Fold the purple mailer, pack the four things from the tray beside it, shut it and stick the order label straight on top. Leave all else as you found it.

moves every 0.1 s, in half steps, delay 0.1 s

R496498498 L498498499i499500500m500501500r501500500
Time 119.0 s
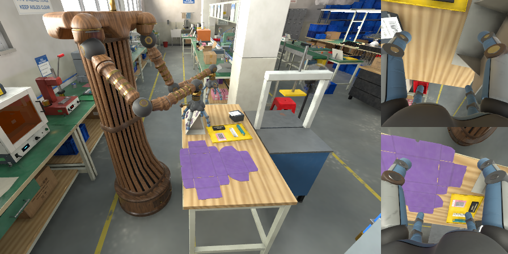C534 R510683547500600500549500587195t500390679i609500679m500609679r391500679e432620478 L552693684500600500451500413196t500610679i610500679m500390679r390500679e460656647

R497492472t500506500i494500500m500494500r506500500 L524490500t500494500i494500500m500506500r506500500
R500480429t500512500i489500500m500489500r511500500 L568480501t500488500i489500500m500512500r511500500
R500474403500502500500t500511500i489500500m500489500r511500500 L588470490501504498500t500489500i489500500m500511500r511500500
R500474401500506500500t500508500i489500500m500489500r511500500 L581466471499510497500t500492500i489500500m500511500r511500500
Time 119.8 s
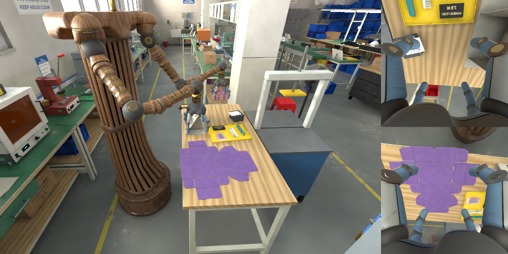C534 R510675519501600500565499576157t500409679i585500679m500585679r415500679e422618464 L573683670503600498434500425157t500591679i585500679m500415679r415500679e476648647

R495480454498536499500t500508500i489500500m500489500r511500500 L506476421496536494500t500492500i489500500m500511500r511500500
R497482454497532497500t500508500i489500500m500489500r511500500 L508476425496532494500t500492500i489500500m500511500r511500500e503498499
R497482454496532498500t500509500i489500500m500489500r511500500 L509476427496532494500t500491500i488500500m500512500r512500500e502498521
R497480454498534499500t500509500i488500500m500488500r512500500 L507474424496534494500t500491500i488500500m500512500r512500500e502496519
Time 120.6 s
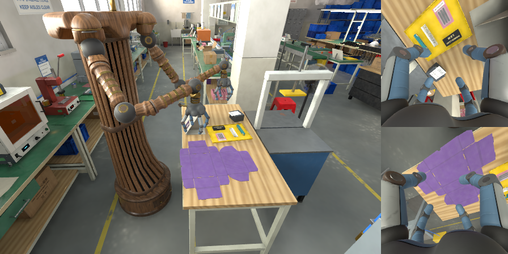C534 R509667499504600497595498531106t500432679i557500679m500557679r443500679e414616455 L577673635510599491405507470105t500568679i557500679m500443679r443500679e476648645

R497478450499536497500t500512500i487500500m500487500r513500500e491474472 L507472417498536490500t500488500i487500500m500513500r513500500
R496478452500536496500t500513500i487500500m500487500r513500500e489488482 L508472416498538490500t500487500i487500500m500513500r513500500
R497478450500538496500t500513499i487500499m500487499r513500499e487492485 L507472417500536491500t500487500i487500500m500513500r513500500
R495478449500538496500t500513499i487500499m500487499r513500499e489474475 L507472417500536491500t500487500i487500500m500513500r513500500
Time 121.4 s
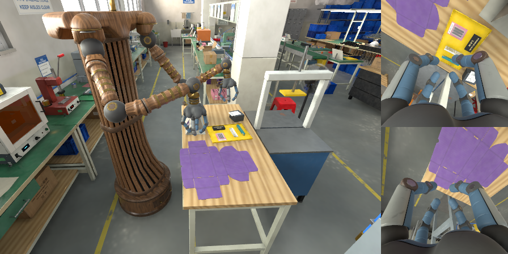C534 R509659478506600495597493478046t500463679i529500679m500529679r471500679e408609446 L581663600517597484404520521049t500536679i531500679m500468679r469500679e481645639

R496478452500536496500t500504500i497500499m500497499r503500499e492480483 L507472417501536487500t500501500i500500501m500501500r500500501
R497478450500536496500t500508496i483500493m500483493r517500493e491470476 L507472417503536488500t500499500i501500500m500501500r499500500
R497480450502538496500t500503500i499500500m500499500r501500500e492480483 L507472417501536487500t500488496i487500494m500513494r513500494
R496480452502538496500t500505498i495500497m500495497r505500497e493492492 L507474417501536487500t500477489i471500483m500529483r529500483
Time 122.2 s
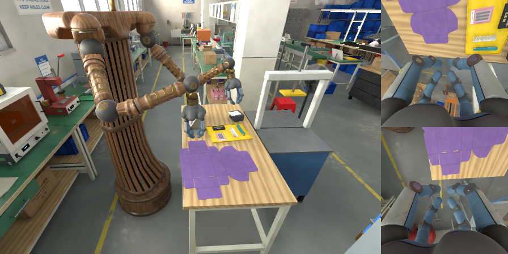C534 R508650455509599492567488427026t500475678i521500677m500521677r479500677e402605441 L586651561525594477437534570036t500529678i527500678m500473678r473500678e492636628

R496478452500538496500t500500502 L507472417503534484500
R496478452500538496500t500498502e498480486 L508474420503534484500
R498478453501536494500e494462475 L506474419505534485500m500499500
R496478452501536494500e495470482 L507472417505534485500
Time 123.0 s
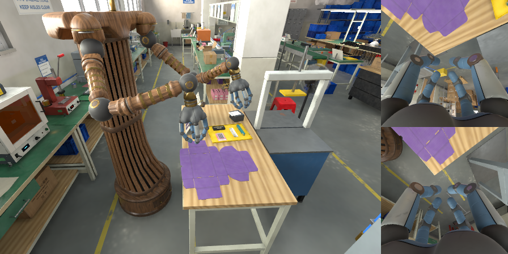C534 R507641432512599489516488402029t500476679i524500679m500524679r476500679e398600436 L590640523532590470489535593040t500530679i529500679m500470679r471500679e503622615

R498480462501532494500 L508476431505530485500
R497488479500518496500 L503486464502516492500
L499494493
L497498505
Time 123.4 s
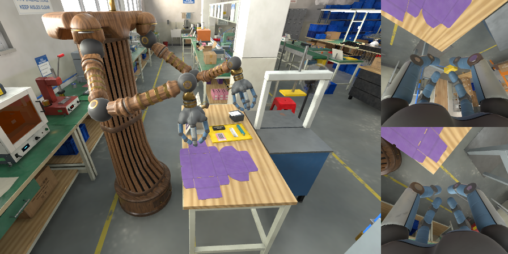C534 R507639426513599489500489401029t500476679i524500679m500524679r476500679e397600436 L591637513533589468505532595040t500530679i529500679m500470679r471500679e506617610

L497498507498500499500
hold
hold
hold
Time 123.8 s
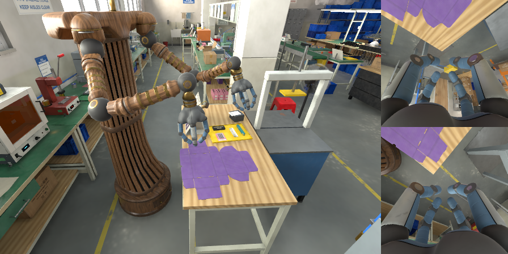C534 R507638427513598488501488401029t500476679i524500679m500524679r476500679e397600436 L591636514534588467505533594040t500530679i529500679m500470679r471500679e506617610

hold
R497496505
L497496505
hold
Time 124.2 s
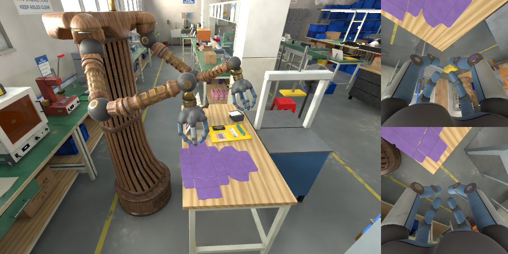C534 R507638427513598488501488401029t500476679i524500679m500524679r476500679e397600436 L591636514534588467505533594040t500530679i529500679m500470679r471500679e506617610

hold
hold
hold
B500498502
B499494505
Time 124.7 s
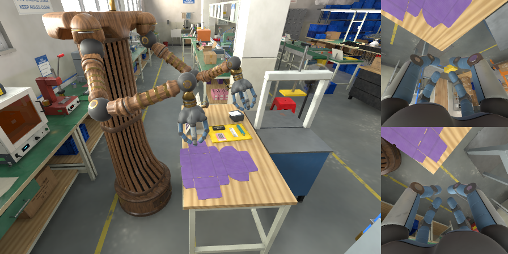C534 R507638427513598488501488401029t500476679i524500679m500524679r476500679e397600436 L591636514534588467505533594040t500530679i529500679m500470679r471500679e505617611

B498488510
B497482515
B497476520
B496471525
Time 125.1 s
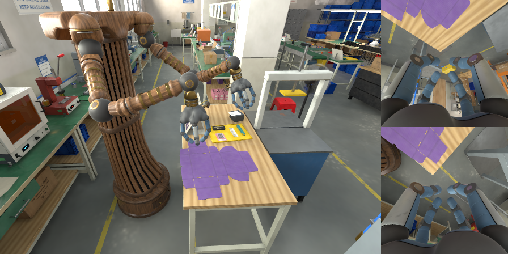C534 R510638428513598489505488401029t500476679i524500679m500524679r476500679e400600431 L590636518535588469500533594040t500530679i529500679m500470679r471500679e500617611

B495466529
B495461533
B495456537
B494452541
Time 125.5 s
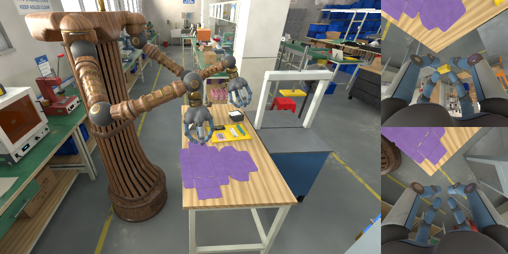C534 R515638428514598490515488402029t500476679i524500679m500524679r476500679e406600421 L586636526538588473491533594040t500530679i529500679m500470679r471500679e488617610

B493449543
B493446546
B493443549
R497498501 B493440551
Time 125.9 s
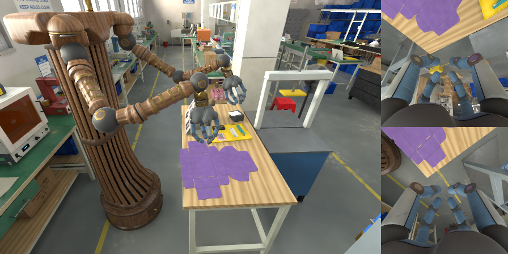C534 R523638431516598492529488405029t500476679i524500679m500524679r476500679e416600408 L579636538542588478478533592040t500530679i529500679m500470679r471500679e471617606

B493439552
B493437553
B493436554
B493436555
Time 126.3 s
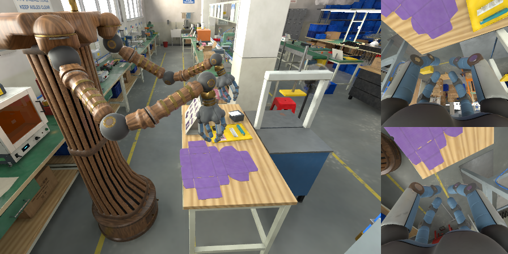C534 R532638434517598495544488411029t500476679i524500679m500524679r476500679e430600395 L570636549544588485464533587040t500530679i529500679m500470679r471500679e452617599

B493437554
B493438553
B493439552
B493440551
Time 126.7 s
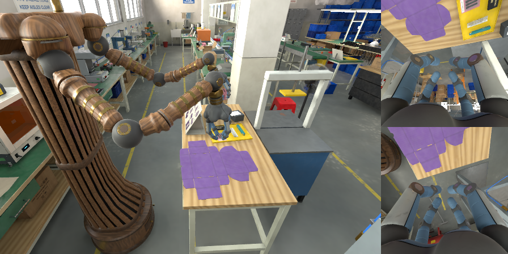C534 R540638440517598498557488419029t500476679i524500679m500524679r476500679e446600385 L559636559546588493450533580040t500530679i529500679m500470679r471500679e434617590

B493443549
B494446546
B494449543
B494453540
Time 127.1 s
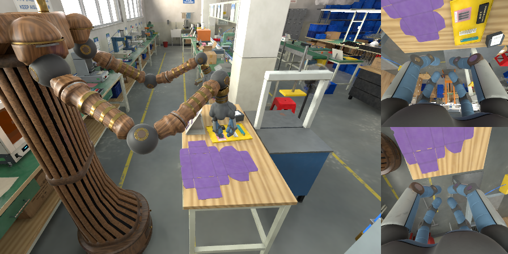C534 R546638445517598500567488427029t500476679i524500679m500524679r476500679e457600379 L550636565547588498440533573040t500530679i529500679m500470679r471500679e424617582

B494458537
B495462533
B496466528
B496472524
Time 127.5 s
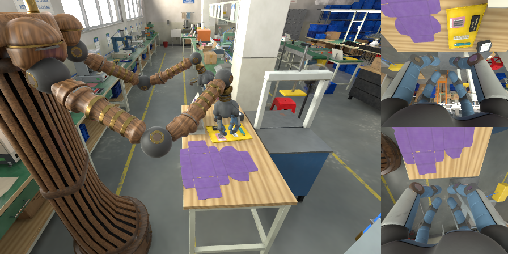C534 R551638450517598502575488435029t500476679i524500679m500524679r476500679e472600374 L540636571547588504432533566040t500530679i529500679m500470679r471500679e412617570

B497477520
B497483515
B498488510
hold
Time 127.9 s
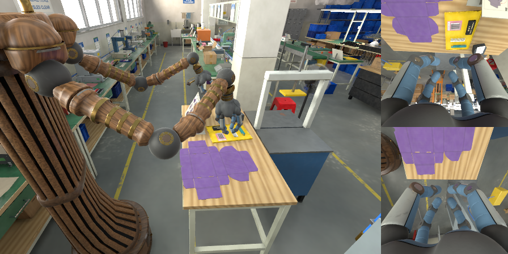C534 R553638452517598503578488439029t500476679i524500679m500524679r476500679e478600373 L536636572546588506429533562040t500530679i529500679m500470679r471500679e408617566

hold
hold
hold
L496498498
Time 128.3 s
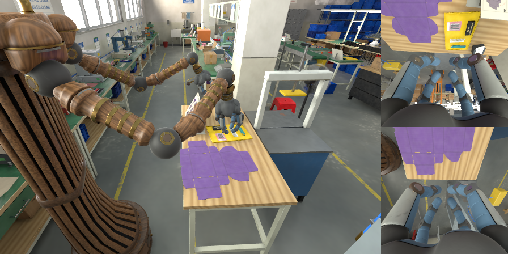C534 R552638453517598503578488439029t500476679i524500679m500524679r476500679e478600373 L536637573546588506429533562040t500530679i529500679m500470679r471500679e408617566

hold
hold
hold
hold
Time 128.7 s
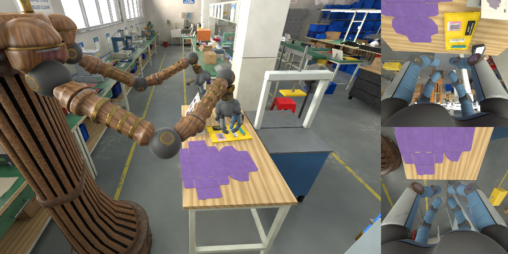C534 R552638453517598503578488439029t500476679i524500679m500524679r476500679e478600372 L536636572546588506429533562040t500530679i529500679m500470679r471500679e408617566

hold
hold
R496502500 L496502500
R496508500e503508508 L496508500e507504499
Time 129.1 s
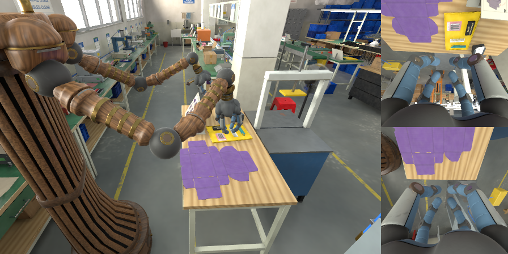C534 R552639453517598503578488439029t500476679i524500679m500524679r476500679e478601372 L536637572546588506429533562040t500530679i529500679m500470679r471500679e408618566

R496516500e505516509 L496516500e507514499
R497522501e505522509 L497524501e507520499
R497528501e505528509 L497530501e507524499
R497536501e503534508 L497536501e507532499
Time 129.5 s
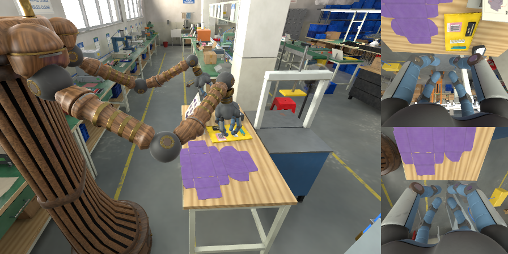C534 R552644453517598503578488439029t500476679i524500679m500524679r476500679e478606372 L536642572546588506429533562040t500530679i529500679m500470679r471500679e408623565

R497542501e503540508 L496542500e505536498
R497546501e500544509 L496548500e503538497
R496544500e501542507 L496544500e503536497
R496542500e503538508 L497540501e505534498
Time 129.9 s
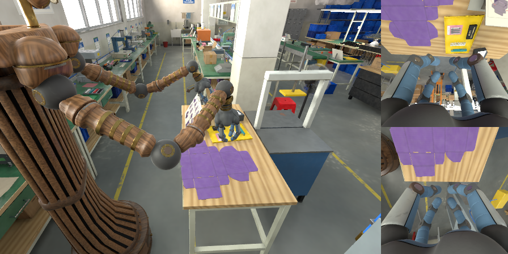C534 R552654453517598503578488439029t500476679i524500679m500524679r476500679e477616373 L536653572546588506429533562040t500530679i529500679m500470679r471500679e407633565

R496538500e504536506 L497536501e507532499
R496536500e503536508 L496538500e506534501
R498534499e505536509 L496536500e506532501
R497536501e505536509 L497536501e507532499
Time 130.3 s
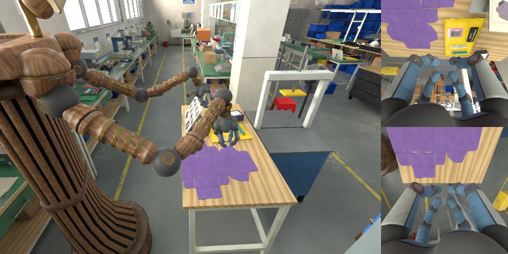C534 R552663453517598503578488439029t500476679i524500679m500524679r476500679e477624372 L536661572546588506429533562040t500530679i529500679m500470679r471500679e407641565

R497536501e505536509 L497534501e507532499
R497538501e503538508 L498538499e507534499
R496536500e503538508 L497538501e507536499
R496538500e503538508 L496540500e505538498
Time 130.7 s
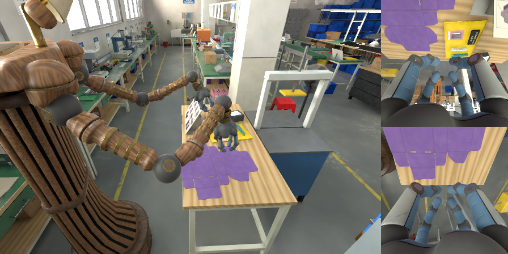C534 R552672453517598503578488439029t500476679i524500679m500524679r476500679e477633373 L536670572546588506429533562040t500530679i529500679m500470679r471500679e407650565

R497538501e503538508 L496538500e504536500
R497540501e503540508 L496542500e504536500
R497540501e503538508 L497540501e505536498
R497538501e504538506 L497538501e505534498
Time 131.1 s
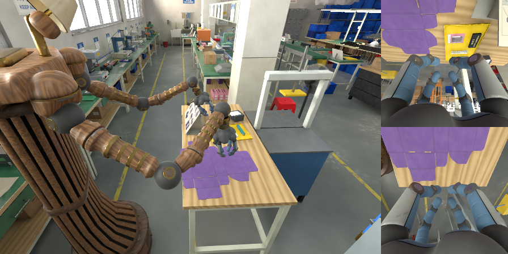C534 R552681453517598503578488439029t500476679i524500679m500524679r476500679e477642373 L536679572546588506429533562040t500530679i529500679m500470679r471500679e407659565

R496536500e504536506 L498536499e507534499
R496540500e504540506 L496540500e504536500
R498540499e503540508 L496540500e504536500
R497538501e503538508 L497538501e505534498
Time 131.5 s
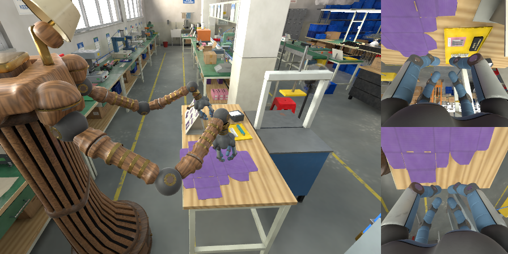C534 R552689453517598503578488439029t500476679i524500679m500524679r476500679e477649372 L536687572546588506429533562040t500530679i529500679m500470679r471500679e407666565

R497534501e503536508 L497536501e507534499
R497538501e503538508 L497538501e505536498
R496538500e504538506 L497538501e505536498
R496538500e504538506 L498540499e504536500
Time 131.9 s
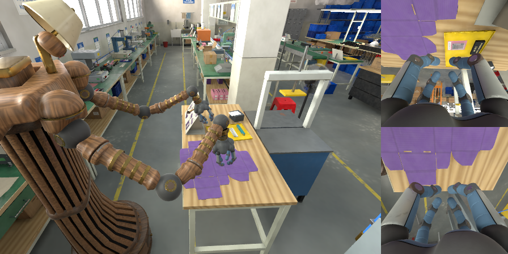C534 R552699453517598503578488439029t500476679i524500679m500524679r476500679e477660373 L536697573546588506429533562040t500530679i529500679m500470679r471500679e407677565

R498538499e503540508 L496540498e504536500
R497538501e503538508 L496536500e504536500
R497540501e503538508 L497538501e505536498
R497538501e503538508 L497540501e505536498
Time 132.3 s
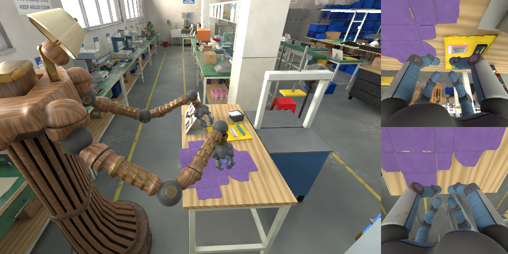C534 R552708453517598503578488439029t500476679i524500679m500524679r476500679e478669373 L536706572546588506429533562040t500530679i529500679m500470679r471500679e407686565

R497536501e503538508 L497538501e504536500
R497538501e504540506 L497538501e504536500
R496540500e502542505 L497540501e505538498
R496540498e502540505 L496540498e505538498
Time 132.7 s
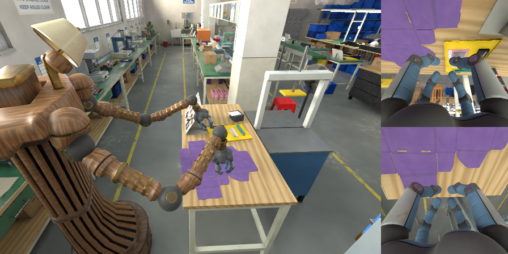C534 R552717453517598503578488439029t500476679i524500679m500524679r476500679e478678373 L536715573546588506429533562040t500530679i529500679m500470679r471500679e407695565

R498538499e504538506 L496540498e504536500
R497536501e503538508 L497538501e504536500
R497534501e503536508 L497534501e506534501
R497528501e506532507 L497526501e508530502
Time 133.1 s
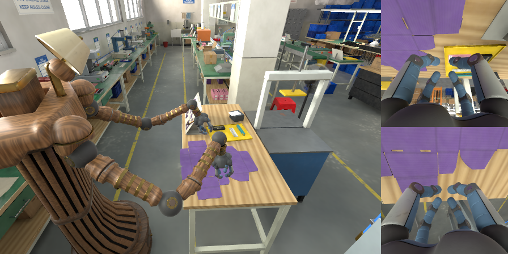C534 R552725453517598503578488439029t500476679i524500679m500524679r476500679e478686373 L536723572546588506429533562040t500530679i529500679m500470679r471500679e408703565

R497520501e506524507 L497520501e506522501
R497512501e504516506 L497512501e505512498
hold
L496502498
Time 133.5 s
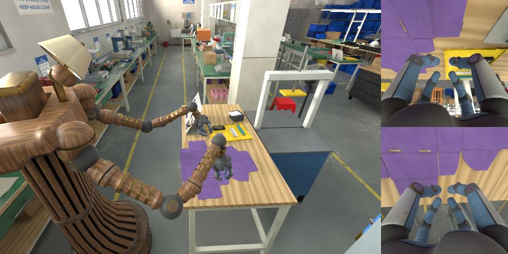C534 R552728453517598503578488439029t500476679i524500679m500524679r476500679e478690373 L536726573546588506429533562040t500530679i529500679m500470679r471500679e408707566

hold
hold
hold
hold
L497498501e501490512
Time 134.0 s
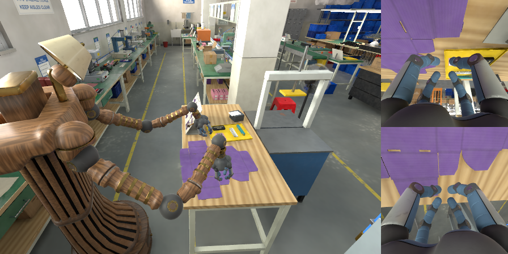C534 R552728453517598503578488439029t500476679i524500679m500524679r476500679e478690373 L536727572546588506429533562040t500530679i529500679m500470679r471500679e408707565

Le497478530
Le492470541
Le492466542
Le494464541
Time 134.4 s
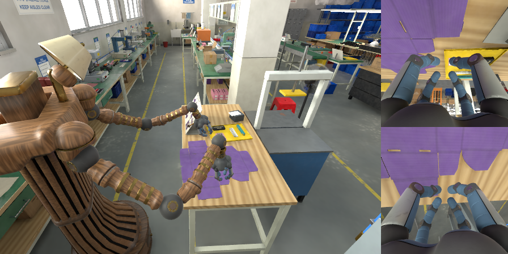C534 R552728453517598503578488439029t500476679i524500679m500524679r476500679e478690373 L536727572546588507429533562040t500530679i529500679m500470679r471500679e406702573

Le495460540
Le495456540
Le496454538
Le497454536
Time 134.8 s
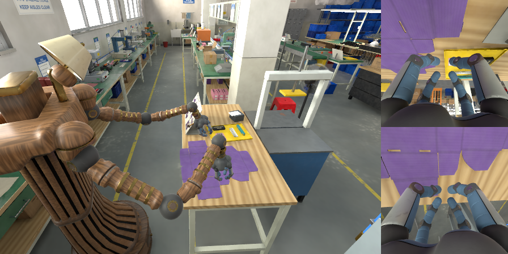C534 R552728453517598503578488439029t500476679i524500679m500524679r476500679e478690373 L536727572546588507429533562040t500530679i529500679m500470679r471500679e404694583

Le500450533
Le499450530
L498496499e500446529
Le501442527
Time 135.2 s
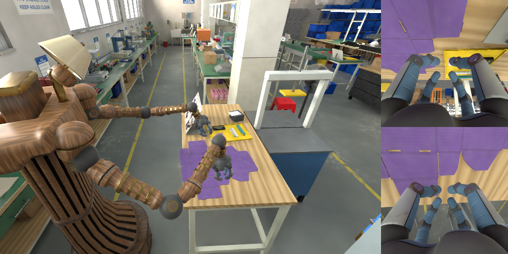C534 R552728453517598503578488439029t500476679i524500679m500524679r476500679e478690373 L536727572546588507429533562040t500530679i529500679m500470679r471500679e403683590

Le503442523
Le504442520
Le506440516
Le506444511
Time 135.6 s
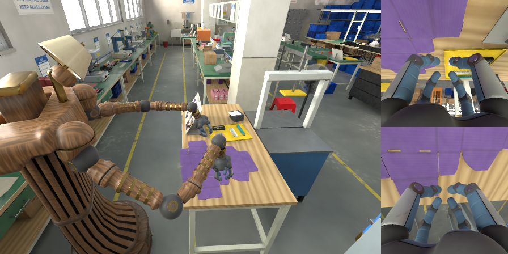C534 R552728453517598503578488439029t500476679i524500679m500524679r476500679e478690373 L536727572547588507429533562040t500530679i529500679m500470679r471500679e402673595

L496498500
Le505490498
hold
hold
